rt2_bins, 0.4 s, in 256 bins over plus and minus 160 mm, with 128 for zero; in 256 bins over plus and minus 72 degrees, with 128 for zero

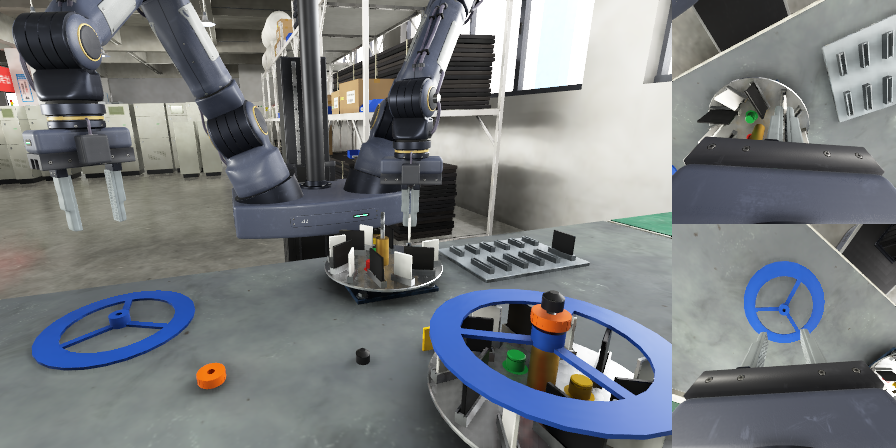R 401 -416 172, 0 0 -100, -61 79 0, 46. L 348 99 100, -1 0 -100, 47 88 0, 3. Base. Camera 975 -228 296, -92 26 -28, 28 96 -3

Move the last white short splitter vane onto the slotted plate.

0 128 128 128 128 128 128 147 128 128 124 128 128 128 255 128 128 128
